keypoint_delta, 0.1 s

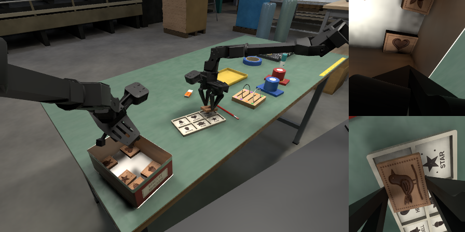R 127 429 666, -8 98 -19, 47 -13 -87, 39. L -158 374 432, -2 87 49, -75 -33 57, 0. Camera 474, -1 58 81, 100 2 0

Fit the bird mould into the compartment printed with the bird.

R499511500506500490497501508 L500500500500500500500500500
